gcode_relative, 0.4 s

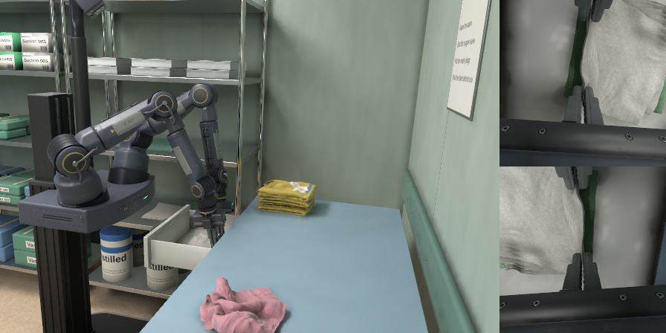R 454 62 769, 12 17 -98, 98 10 14, 3. L 445 165 765, 15 -17 -97, -99 -9 -14, 4. Base. Camera 932 -1293 1409, -24 94 -24, 97 26 3

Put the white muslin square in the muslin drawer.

T1 G91 G1 X10.0 Y-0.4 Z-6.3 A-0.8 B-4.1 C4.5 S3.4
T2 G91 G1 X2.3 Y0.0 Z-7.5 A-0.6 B-4.1 C4.6 S5.7
